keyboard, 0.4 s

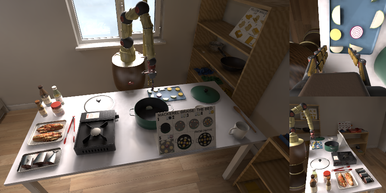R 57 946 1312, 0 100 0, 28 0 -96, 76. Base. Camera 1022, 0 63 77, 100 1 0

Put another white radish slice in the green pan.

> f11 w3 e1
